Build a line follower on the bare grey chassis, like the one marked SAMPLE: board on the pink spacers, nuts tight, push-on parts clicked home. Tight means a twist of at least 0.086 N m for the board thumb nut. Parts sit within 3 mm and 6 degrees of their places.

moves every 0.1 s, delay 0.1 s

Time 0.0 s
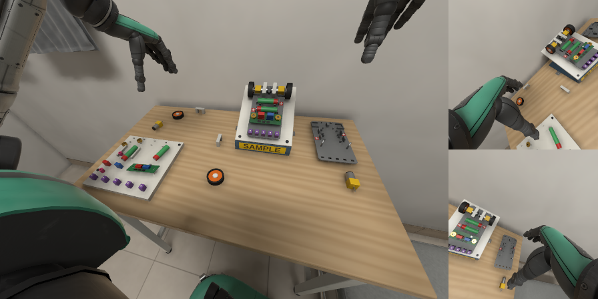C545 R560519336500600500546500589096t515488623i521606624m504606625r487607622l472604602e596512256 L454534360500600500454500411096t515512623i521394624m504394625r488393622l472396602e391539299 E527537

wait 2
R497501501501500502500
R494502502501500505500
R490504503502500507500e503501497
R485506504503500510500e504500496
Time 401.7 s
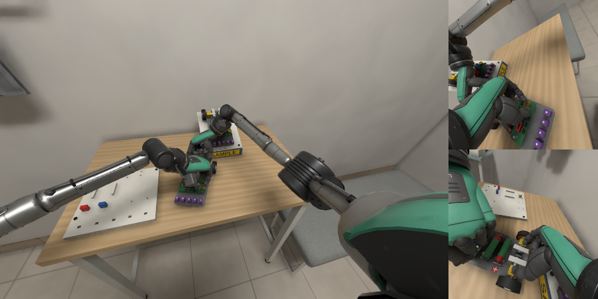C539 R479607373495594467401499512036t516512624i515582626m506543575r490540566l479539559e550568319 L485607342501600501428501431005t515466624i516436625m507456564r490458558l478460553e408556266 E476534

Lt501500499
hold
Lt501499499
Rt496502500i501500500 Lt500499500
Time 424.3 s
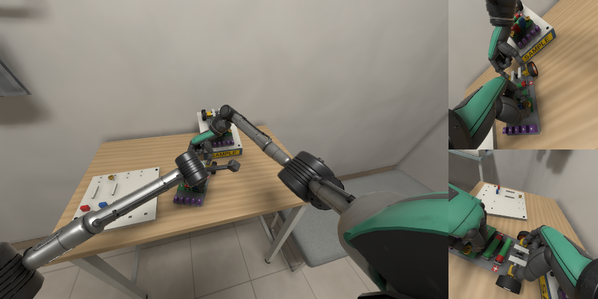C539 R479607373496594467401499512037t516511624i515582626m506543575r490540566l479539559e550568319 L484608342501600501518501402004t515467624i516439625m507457572r490460564l479460557e420570266 E476534

L501500501500527500500t501495499i501505499m500500497r500500497
L500500501500534500500t501497499i501504499m500500497l500500498
L500500501500535500500t500497499m500500497r500500497l500500498e481490495
L499500502500535500500t499496499i501506498m500500497
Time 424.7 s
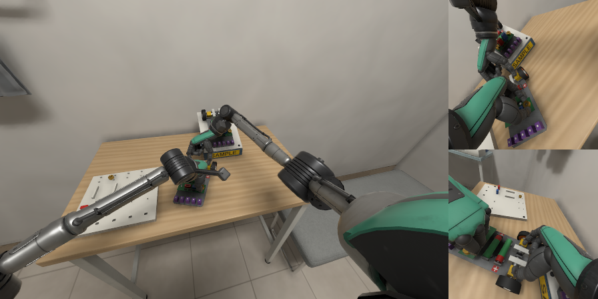C539 R479607373495594467401499512037t516511624i515582626m506543575r490540566l479539559e550568319 L484608343500600501479501402004t517466624i516438625m507456568r491460561l479460555e414569264 E476534

L499500502500535499500t498495499i501508498m500500497l500499498
L499500502500535499500t498493498i501509497m500500497r500499498
L500501501500533499500t498494498i501507498
L500500501500522499500t500498499i501502499m500500501r500500501l500501500
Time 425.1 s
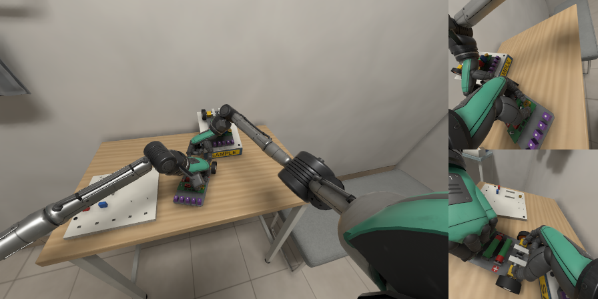C539 R479607373495594467401499512037t516511624i515582626m506543575r490540566l479539559e550568319 L484608343500600501439501421004t517467624i515439625m507456565r491460559l479460553e410565263 E476534

Ri500501500 L501500500499510499500t501501500i500499500l500501501
Lt500502500i500499500
L500501500500500500500t501502500i500499500
hold
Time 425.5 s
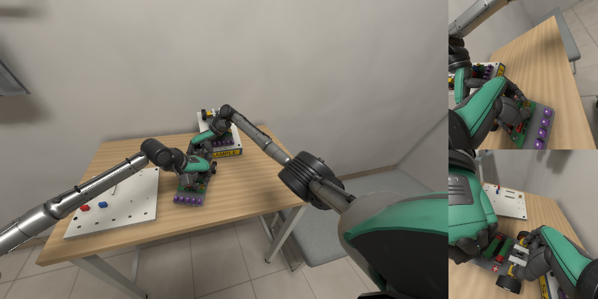C539 R479607373495594467401499512037t516511624i515582626m506543575r490540566l479539559e550568319 L484608343501600500424501435006t516468624i515437625m507456566r491460559l478460553e410564264 E476534

Rt495501500
L500501501499497500500t500501500
L500501501499480500500
L500501500500462501500
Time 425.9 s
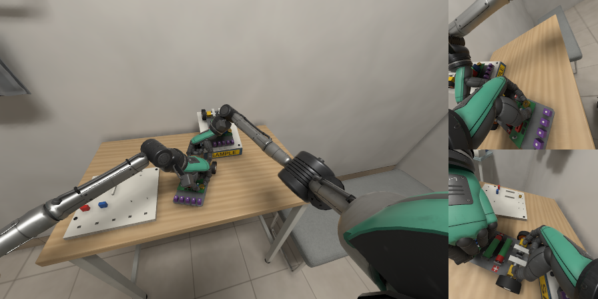C539 R479607373495594467401499512037t516511624i515583625m506543575r490540566l479539559e550568319 L484608343501600500427501431008t517469623i516436625m507456566r491460559l478460553e410564264 E476534

L500500500500453501500
L500500501500450500500t498500501i500499500m499500508r499500507l500501506
L500500501500449500500t498498501
L500499501501453501500e528507512
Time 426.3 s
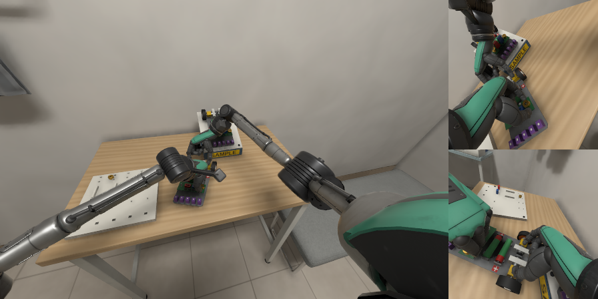C539 R479607373496594467401500512037t516512624i515583625m506543575r490540566l479539559e550568319 L484608342501600500486500401009t516470624i516435625m506457570r490460563l478461557e413567264 E476534

L501499501501470501500i500503500r500500501
L500500502t501493498i501510498m500500499r500500498l501499499
Rt496500500i501500499 Lt500499500i500504500m500500501r501500500l501500500
L499501501499503501500t500496499i500502499
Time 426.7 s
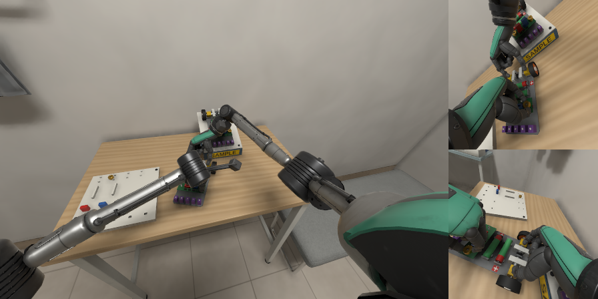C539 R479607373495594467401499512036t516512624i515583625m506543575r490540566l479539559e550568319 L484608342501600501522501402006t515467624i516437625m506456574r490460566l478461559e420570267 E476534

L500501501499515500500t501488496i501509497m500500498r500500499l500500499
Ri500500501 L500501501500528500500t501481493i502516494r500500497l500500497
Ri499500501 L499500502500535500500t502481493i503518494m500500497l501500497
L499500502500537500500t501482494m500500497r500500497l501499497
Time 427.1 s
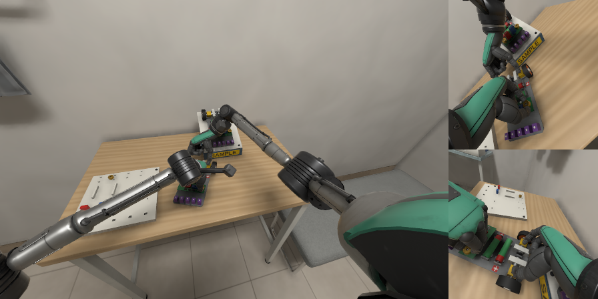C539 R479607373496594467401500512037t516511624i516583625m506543575r490540566l479539559e550568319 L484608342500600501495501400003t516465624i515438625m506456572r490460564l479461557e416569265 E476534

L500500502500537499500t500483494m500500497r500500497e483489496
L500500502500536499500m500500497l500500498
L500501502500536499500t497483494m500500497r500500497l500500498
L500500502500534499500t497487496i502513496
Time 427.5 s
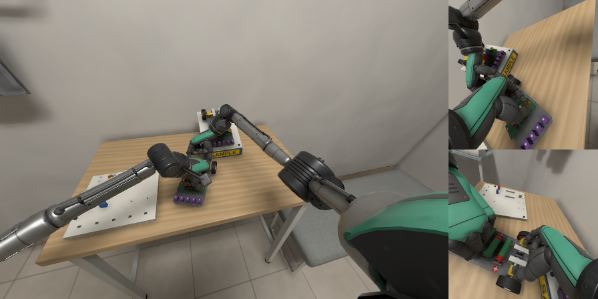C539 R479607373496594467401500512037t516511624i515582626m506543575r490540566l479539559e550568319 L484608342500600501445500417002t520464624i516439625m506456568r491460560l479461554e410564263 E476534

L500500501500523499500t498496499i501505499m500500501r500499500l500499500
Lt498501500i501500500r500500502l500500501
L500501501500502500500t498502500i501499500
Lt498502500i500498500
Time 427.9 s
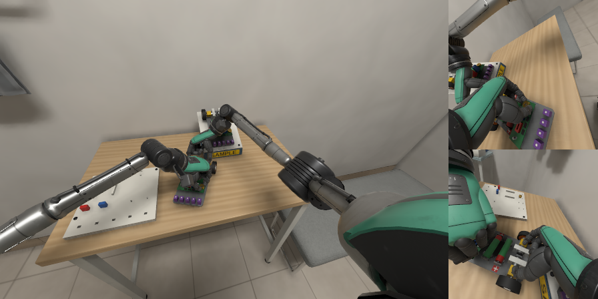C539 R479607373496594467401499512037t516511624i515583626m506543575r490540566l479539559e550568319 L484608342501600501425501434003t521465624i516438625m506456568r491460560l479460554e410563264 E476534

Lt498502500i499498500
hold
L499498501
L496487502i500501500
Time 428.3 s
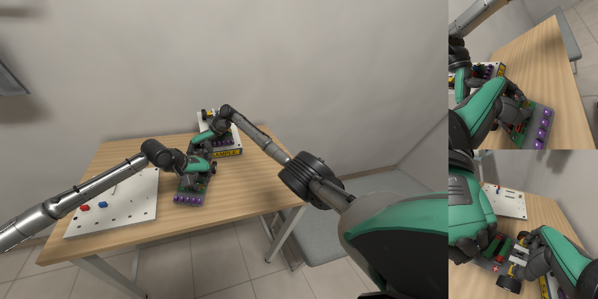C539 R479607373496594467401500512037t516511624i515583626m506543575r490540566l479539559e550568319 L484608342501600501425501434007t519468624i516435625m506456569r491460561l479460554e410563264 E476534

L491475503499499500500t499502500i500500499m500500501r500500501l500500501
L481474504500494500500t499503500m500500502r500500502l500500502
L470481505500487500500t498504500i500498500m500500502l501501502
Ri499499499 L459490506499483500500t497503500i499498501m500501503r500500502l501501502e480491486
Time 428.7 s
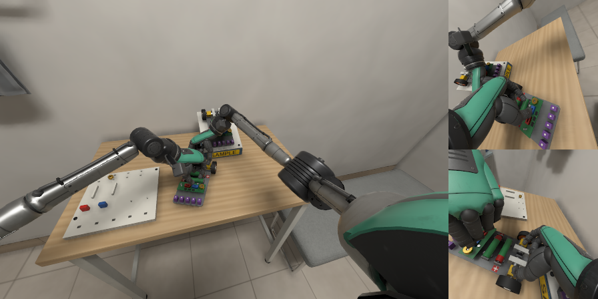C539 R479607373495594467401499512037t516511624i515583626m506543575r490540566l479539559e550568319 L480600343501600501427501432008t518469624i516436625m506456570r491460562l479460555e407560264 E476534

L452497507499481500500i499498501m500500502r499500502l500500502
L450500508500481500500t498502500m500500502l500500503
Ri500501500 L449501508500481500500i500499500m500500502r500500502l500500502
Ri501501501 L449500508500481500500
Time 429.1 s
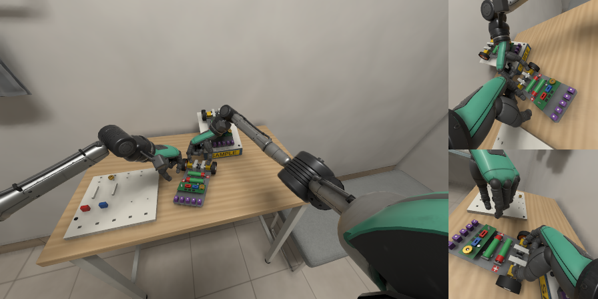C539 R479607373496594467401500512036t516511624i514582625m506543575r490540566l479539559e550568320 L458597346501600501450501413013t515473624i515433626m506457573r490460565l479461559e399558257 E476534

L450501508499480500500t500501500m500500501
L450501508499480500500
L449501508500481501500t500501500i500499500
L449501508500481501500e490494490
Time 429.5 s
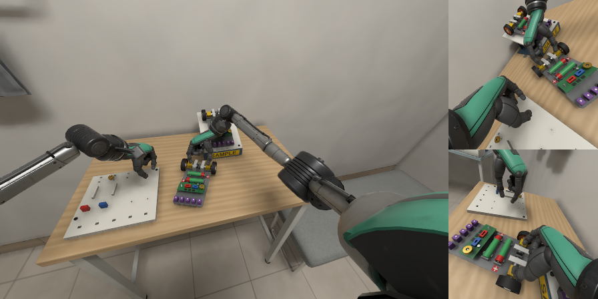C539 R479607373495594467401499512037t516511624i515582626m506543575r490540566l479539559e550568319 L437597349501600501477501403014t515474624i515432626m506457574r491460566l479461559e393557251 E476534

L450500508500481500500
L450500508500481500500
L450501508500481500500t500501501i500499500
L450504507500480501500
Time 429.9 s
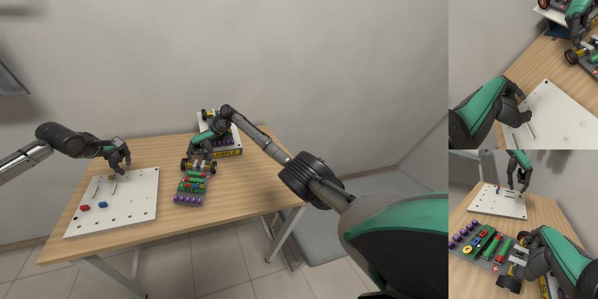C539 R479607373495594467401500512037t516511624i515582626m506543575r490540566l479539559e550568319 L419597352501600501501501400015t515474624i515432626m506457574r491460566l479461559e390555247 E476534

L453508507500481501500t500501500
L466515505500487500500
L480520504500493500500
L491515502500497501500
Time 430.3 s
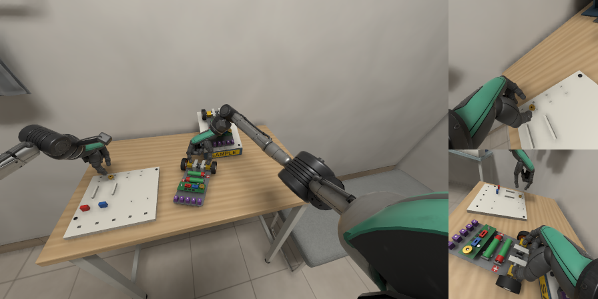C539 R479607373495594467401499512037t516511624i515582626m506543575r490540566l479539559e550568319 L400600354501600501526501404017t515475624i515431626m506457574r491460566l479461559e390555246 E476534

hold
L500501501
hold
L500502502
L501508503
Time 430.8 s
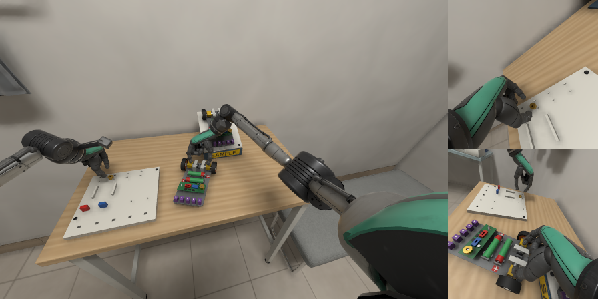C539 R479607373495594467401499512037t516511624i515582626m506543575r490540566l479539559e550568319 L397604354500600501529501404017t515476624i515431626m506457574r491460566l479461559e390557246 E476534

Ri499501500 L502513503
L501515503e502501502
L500513502
Rt496501501 L500512502
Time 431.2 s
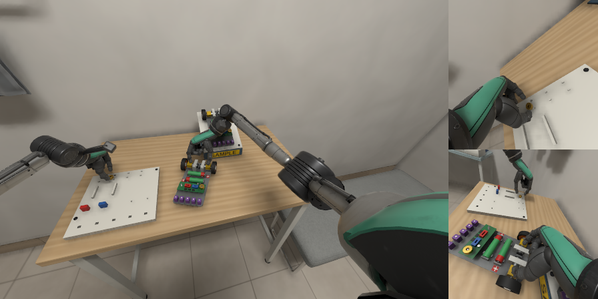C539 R479607373495594467401499512037t516511624i515582626m506543575r490540566l479539559e550568319 L398609355500600501529501404017t515476624i515431626m506457574r491460566l479461559e391558247 E476534

L500512501
Ri500501499 L500508501
Ri500500499
hold
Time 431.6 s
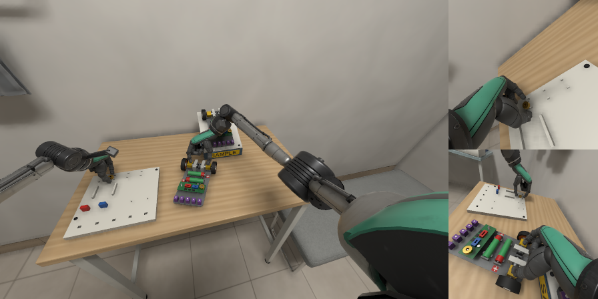C539 R479607373496594467401500512037t516512625i515583625m506543575r490540566l479539559e550568319 L398612355500600501529501404017t515476624i515431626m506457574r491460566l479461559e392559247 E476534

Rt496500499 Lt500497500i499504500
Ri500500501 Lt500495500i500506500
Li500506500
Lt500496500i501507500
Ri501500500 Lt500496500i501507500
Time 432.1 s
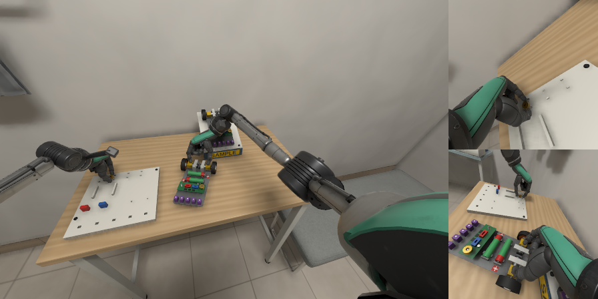C539 R479607373496594467401500512037t516511624i514582625m506543575r490540566l479539559e550568319 L398612355500600501529501404010t515472624i515436626m506457574r491460566l479461559e392559247 E476534

Rt496500500 Lt500496500i501507499
Lt500498500i500504499
Lt500496499i501507498
Lt500493498i501509497m500500497r500500498l500499498
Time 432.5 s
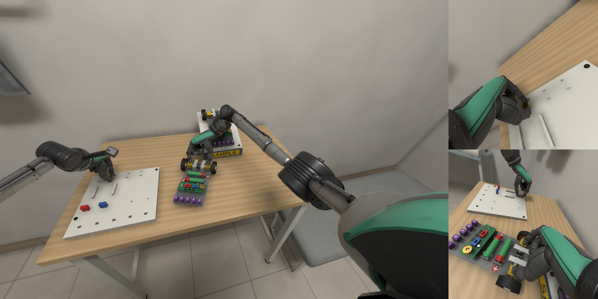C539 R479607373496594467401500512037t516511624i515582625m506543575r490540566l479539559e550568319 L398612355500600501529501404006t515469625i516439626m506457574r491460566l479461559e392559247 E476534

Lt500496498i501507498r500500497l500500497
Lt500496499i501506498m500500497
Lm500500497r500500497l500499498
Lm500500497r499499498
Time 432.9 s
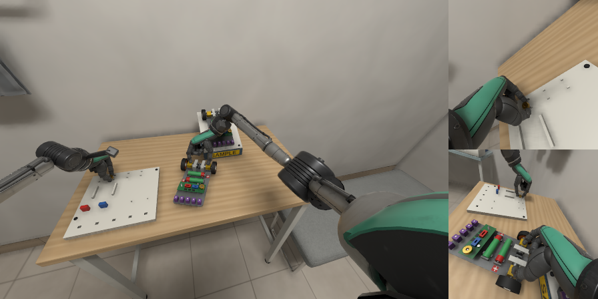C539 R479607373496594467401500512037t516511624i515582625m506543575r490540566l479539559e550568319 L398612355500600501529501404006t515469624i516440626m506457571r491460563l479461557e392559247 E476534

hold
Ri499500500
L500498501
L501486501
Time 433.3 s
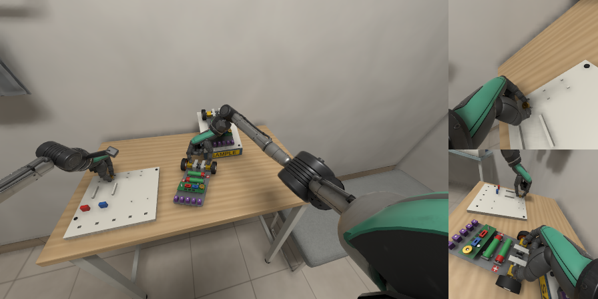C539 R479607373496594467401500512037t516511624i515582625m506543575r490540566l479539559e550568319 L398612355500600501529501404006t515469624i516440626m507456569r490459561l478460555e392559247 E476534

L503473501
L514465499500498500500
L527465497499496500500
L541477495499494500500t501494499m500500499r500499499l500500499
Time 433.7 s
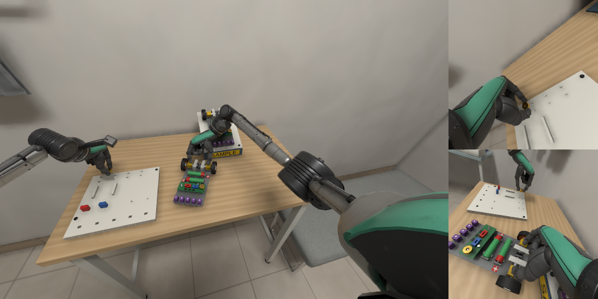C539 R479607373496594467401500512037t516511624i515582625m506543575r490540566l479539559e550568319 L402601355500600501531501405006t515470625i516441626m507456569r490459561l478460555e390556247 E476534

L550490494500492500500t501493498i501506498r500499498
L554499493499492500500t501492498i501507498m500499498l500500498e511503514
L554500494499492500500t501491498i501508498m500500497r500499498e514502517
Ri500500501 L554500494500492500500t501491497i501509497m500500497r500499498l501499498e517504520
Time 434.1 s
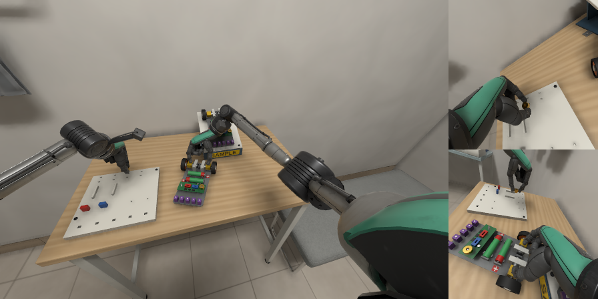C539 R479607373496594467401500512037t516511624i515582625m506543575r490540566l479539559e550568319 L420597352500600501540501408006t515469624i516441625m507456568r490459560l478460554e393556251 E476534

L555501493500492500500t501490497i501510497m500500497r500499498l501499498e521506521
L555501493499492500500m500499498r500499498e524506523
Rt496501501 L554501494499492500500m500499498r500499498l500499499e528505523
L554504493499492500500e530507522
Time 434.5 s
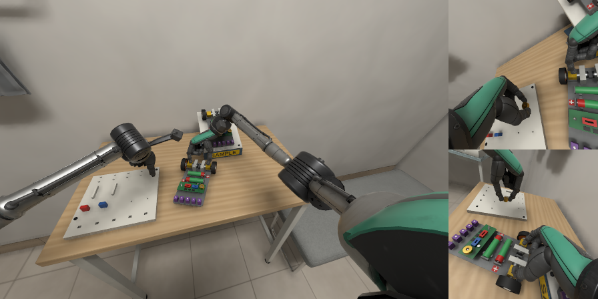C539 R479607373495594467401499512037t516511624i515582626m506543575r490540566l479539559e550568319 L445596348500600502552501414005t515468624i516441626m507455564r490457557l479459552e401558260 E476534

Ri500500499 L551506493500493500500e531507520
L538515495500495500500e525509514
L523521498499497500500
L509516500
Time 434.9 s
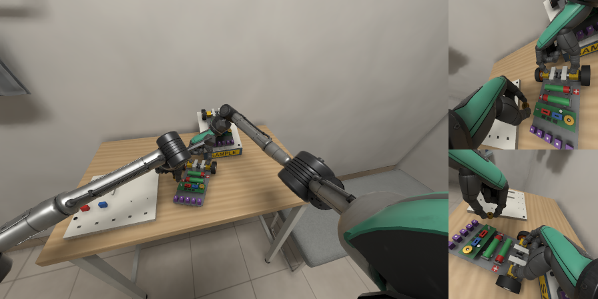C539 R479607373496594467401500512036t516512625i515582625m506543575r490540566l479539559e550568319 L464601345500600502559502420005t515468624i516441626m507455563r490457556l478458551e413561268 E476534

Rt495500499 Lt501494498i501507498
Lt501496499i501504499m500500501r500501501l500501501
Rt495500499 Lm500501503r500501502l500501502
L500501501r500501503l501501502
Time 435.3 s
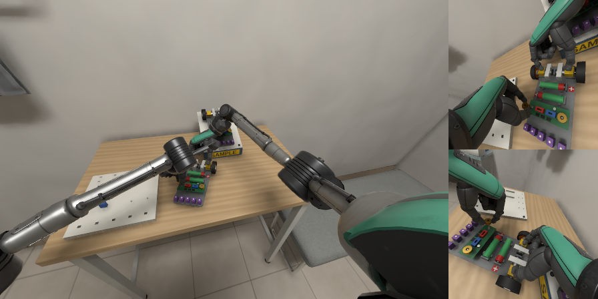C539 R479607373496594467401500512037t516511624i515582625m506543575r490540566l479539559e550568319 L465603345500600501560501420006t516469624i516441626m507455563r490458557l478458552e415563268 E476534

L502503503499500502500t500495499m500501503l501501502
L504505504498500503500
L504507503498500503500
Rt495500500 L501508502
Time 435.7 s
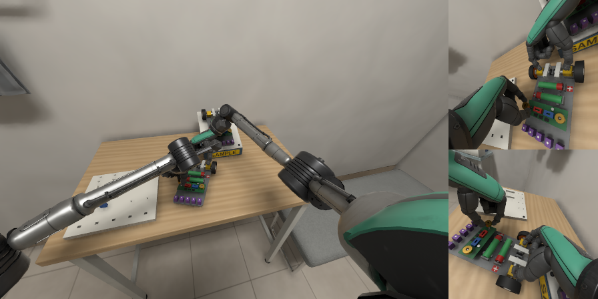C539 R479607373496594467401500512037t516511624i515582625m506543575r490540566l479539559e550568319 L466604345497600499560501420006t515469624i516441626m507456567r490458559l479460554e417562269 E476534

L500506501
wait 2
Ri500501501
Li500506498m500500501
L499502499501500498500t501494498m499500500
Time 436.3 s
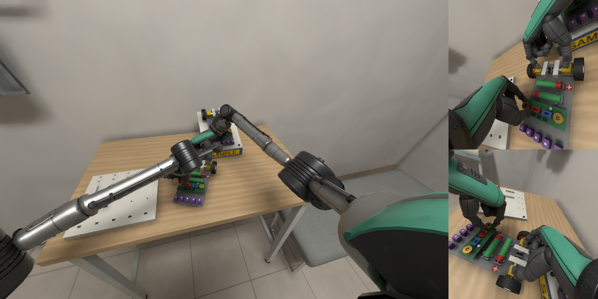C539 R479607373496594467401500512037t516511624i515582625m506543575r490540566l479539559e550568319 L466606345496600499560501420006t515469624i516441626m507456567r490458560l479460554e418563269 E476534

L499504498501504496500m500500499
L499504499501520496500r500500499l500500499
L499503500500536498500t500494499i501508498e470494483
L499501500500545500500t500492498i502510497m500499498r500499498l500499499
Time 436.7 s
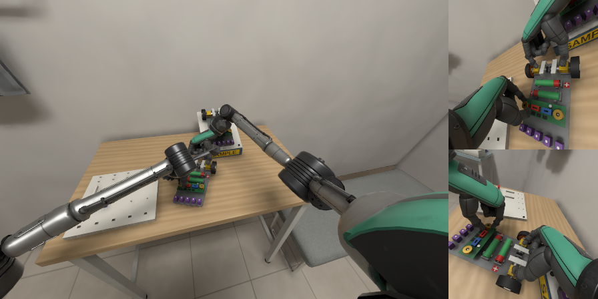C539 R479607373495594467401499512036t516511624i515582626m506543575r490540566l479539559e550568319 L466607345500600500550500413005t516468624i515440626m507456566r490458559l479460554e414564266 E476534

Ri500501499 L499501501500547500500t499491498i502511497l500499498
L499501501500548499500t499490497i502513496m500499498r500499498
L499501501500548499500t499489497m500500498
Rt495500501 L498501502500547499500i502514495
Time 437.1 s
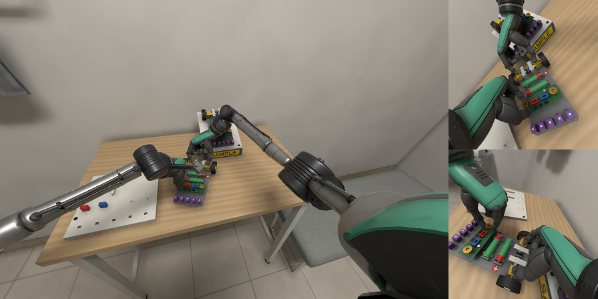C539 R479607373495594467401499512037t516512624i515583625m506543575r490540566l479539559e550568319 L466608345500600500486500401005t517468624i516440626m507455565r490457557l478459552e403561260 E476534

L498501502500544499500t499492498i502510497m500500499
L499501502500529499500t500497499i501503499m500500501
Ri500499500 L499501502500513499500t500501500i500499500
Lt500501500i500498500
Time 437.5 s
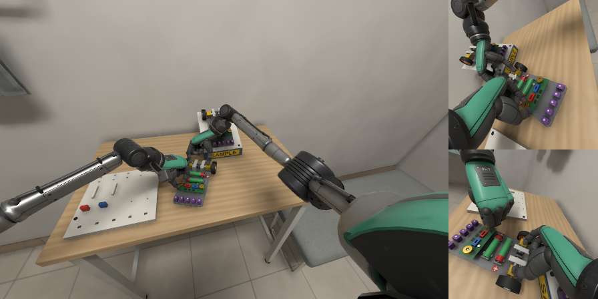C539 R479607373496594467401500512037t516512625i515583625m506543575r490540566l479539559e550568320 L466608345500600500434500425005t517468624i516441626m507455563r490457557l478459551e401558259 E476534

Rt495499499 Lt499502500i499498500
Lt499502500i499498500
Lt499503500i499497500
Lt500501500r500500501l500500501
Lt499500500i500497500m500499503r500502504l501502503
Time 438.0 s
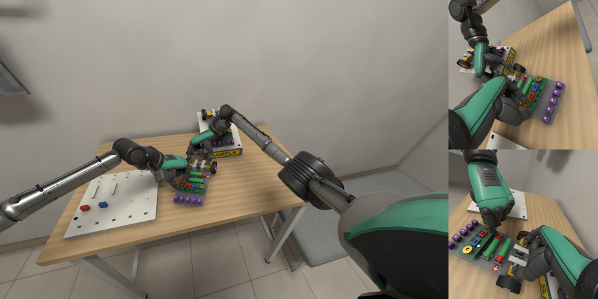C539 R479607373496594467401500512037t516511624i515582625m506543575r490540566l479539559e550568319 L466608345501600500432500427009t517471624i515437626m507455564r490457557l478459551e401558259 E476534

L500500501500493500500m500501507r500501503l501502505e497496499
L500499500500477500500t499500500m499500505r500503504l500501504
Ri500501501 L500499500500462501500m499499503r500502504l500500502
L501499500500454501500m500500502l500500502
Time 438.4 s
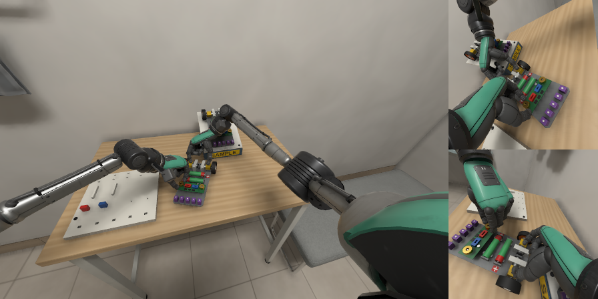C539 R479607373496594467401500512037t516511624i515582625m506543575r490540566l479539559e550568319 L466608345501600500443500418012t516471624i515434626m507456570r490459561l479461556e400557259 E476534

L501498501500451500500i500501499m500500502
L501498501500450500500m500500502r500500502l500500502
Ri500501500 L500499501500450501500t499497500i500506499m500501503r500499502l500500502
L501499501500450501500t499496500i500504500e534506522
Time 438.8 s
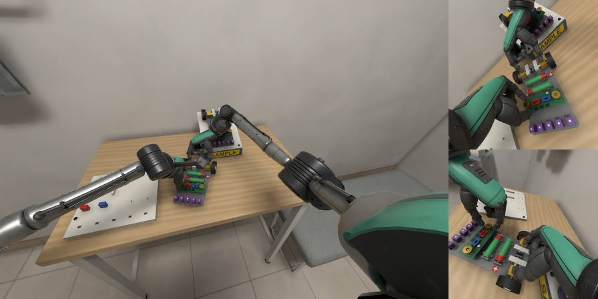C539 R479607373495594467401499512037t516511624i515582626m506543575r490540566l479539559e550568319 L466607345501600500517500402011t515471624i515435625m506455572r490461564l478461558e405560262 E476534

Rt496500500 L501499500500456501500t500496500i500504500
L501500500500475502500t501500500i500501500
L500501501499499501500t501494498i501507498m500500499r500500499l501500499
Ri500501499 L499501501499526501500t501489497i502512496m500500497r500500497l501500497
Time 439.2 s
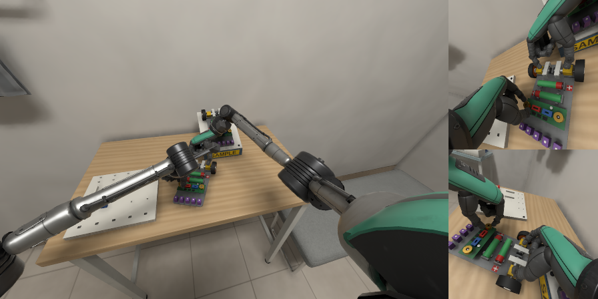C539 R479607373495594467401499512037t516512624i515582626m506543575r490540566l479539559e550568319 L466606345501600501561501421006t515468624i515438625m506457574r490460566l478461559e416563268 E476534

L499501501499546500500t501487496i502514495e466492482
L499501501499555500500i502512496m500500497r500500497
L500502501500556499500m500500497r500500497l500500498
Ri500499500 L500502501500553499500t500492498i501508498m500500497l500500498e479488486
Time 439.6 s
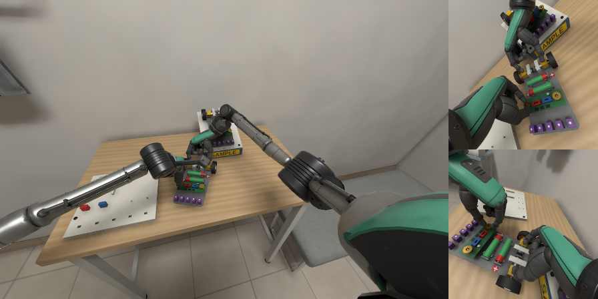C539 R479607373496594467401500512037t516511624i515583625m506543575r490540566l479539559e551568320 L466606345499600500501500400002t516466623i516441625m507456571r491460562l479461556e406560263 E476534

L499502501500550499500t500496499i501505499m500500497r500500497l500500498e486483494
L499502501500547499500m500500497r499499499l500499499
L499502502500545499500
L500502502500537498500t499497499i500504499m499500500r500499500
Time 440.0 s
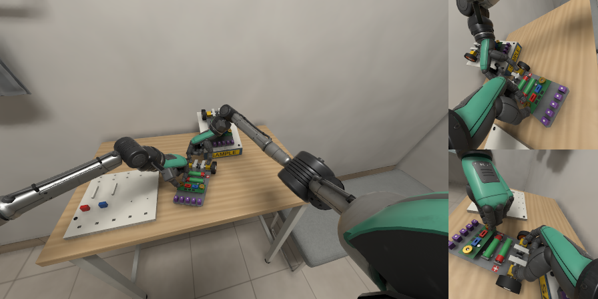C539 R479607373496594467401500512037t516511624i515583625m506543575r490540566l479539559e550568320 L466606345499600500436500423003t516466624i516439625m507456567r490460560l479460554e399554260 E476534

L500502501500521498500t499500500i500501500m500500501r501501500l500501500
Rt495500501 L500502501500499499500t499500500i500499500m500500502
Ri500500501 L500502500499476500500t500501500i500498500e494503493
L500502500499460500500t500502500i500498500e497518488
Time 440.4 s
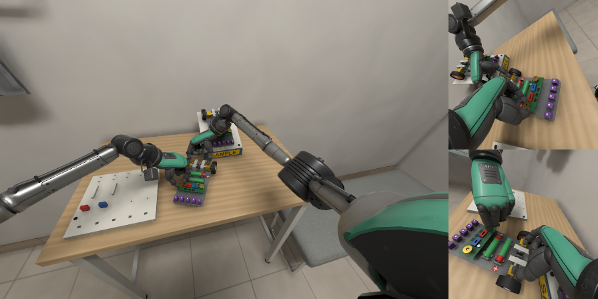C539 R479607373496594467401500512037t516511625i515582625m506543575r490540566l479539559e550568319 L466607345500600500423501436005t516468624i516439625m507456568r491460560l478460554e401555261 E476534

L500501500500450500500i500498500e506530490
L500500501500445501500
L501500502500443501500
Ri500500499 L501500502500443501500t499498501i499500500m500500506r499499506l501500506
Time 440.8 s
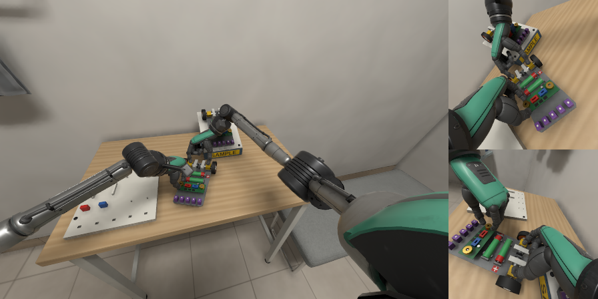C539 R479607373496594467401500512037t516511625i515582626m506543575r490540566l479539559e550568320 L466607345501600500485500401008t516469624i516436625m507456569r491460560l478461554e403564258 E476534

Rt496500499 L501500501500443501500t499499500i499502499l501500505
L501499501500447501500t500494498i501507498m500500503r499499504l500500503
L501500500500466502500t500499500i501504500m500500501r500500502l500500501
L501501500500491502500t500495499i500503500
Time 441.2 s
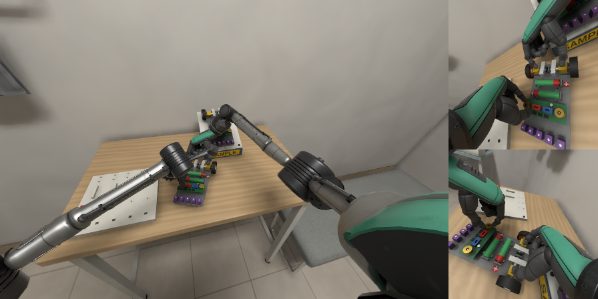C539 R479607373496594467401500512037t516511624i515582625m506543575r490540566l479539559e550568320 L466606345501600501552500415006t515468624i515438625m507456574r490460565l479461559e416569265 E476534

Ri500500501 L500502501499521501500t501490498i501508498m500500497r500500498l500500498e484495493
L499502501499543500500t502486496i502512496l501500497
Rt495499500 L498501501499554500500r500500497
L499502501499556500500t501486496i502512496m500500497r500500497l501499498
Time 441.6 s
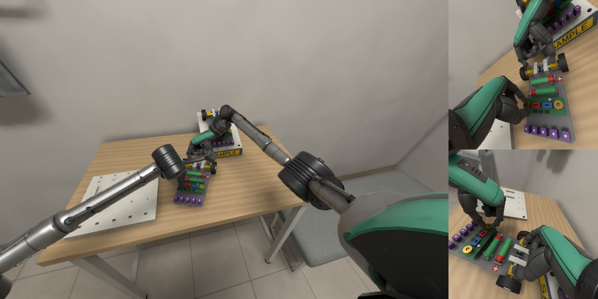C539 R479607373495594467401499512036t516511624i515582626m506543575r490540566l479539559e550568319 L466607345500600501535501406003t515466624i516439625m507456571r490460564l479461557e412568263 E476534

L500502502500555499500i502513496m500500497r500500497l500500498e475487487
L500502502500554498500t500489496i501512496m500500497r500500497l500500498e482482494
L499502502500552499500m500500497r500500497l500500498
L499502502500550499500t501490497i501510497
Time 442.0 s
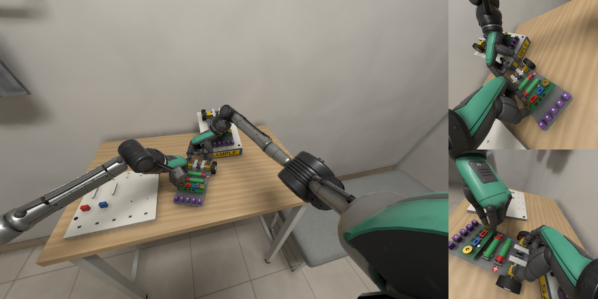C539 R479607373495594467401499512037t516511624i515582626m506543575r490540566l479539559e550568320 L466606345499600500457500410002t515465624i516440625m507456568r490460561l479460555e402562258 E476534

Ri500501499 L500502502500537499500t500495499i501504499m500500499r500500499
L499502502500519499500t499500500i501500500m500500502r500500502l500500501
Lt499501500i500499500m500500502r500500502
Lt500501500i500498500
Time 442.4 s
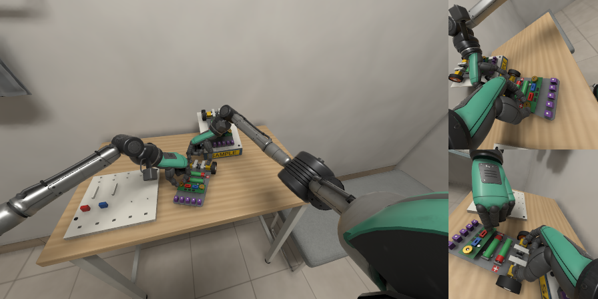C539 R479607373496594467401500512037t516511624i515583625m506543575r490540566l479539559e550568319 L466607345500600501418500443004t515467624i516439625m507456567r490460560l479460554e404560261 E476534

Rt496500501 Lt500502500i500498500
Ri500499501 Lt500503500i500497500
hold
L501501501499487500500t500502500m500500501r500500501l500500501
